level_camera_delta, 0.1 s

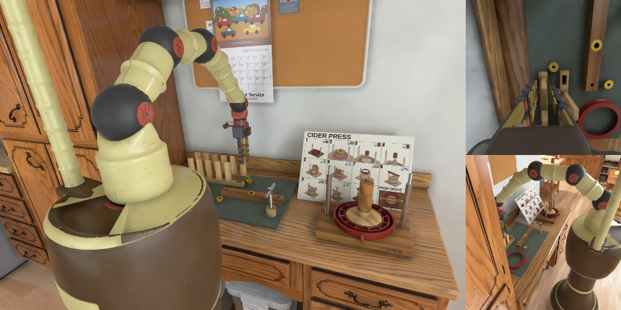R -1 577 1296, -1 100 -1, -41 -1 -91, 28. Base. Camera 699, -4 39 92, 100 9 0

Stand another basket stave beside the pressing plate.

R500502499500500500501 B500500500
